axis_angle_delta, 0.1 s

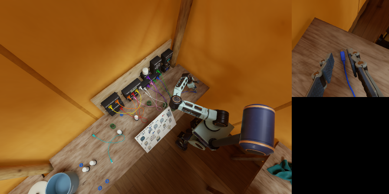R 365 -268 82, -42 -37 -83, -67 74 1, 35. Base. Camera 200 582 1453, 32 -25 -91, -68 -73 -3

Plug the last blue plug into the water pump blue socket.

position: -0.1 0.0 -3.0; rotation: 0.09 0.02 -1.00 1.9
base: 0.0 0.0 0.0
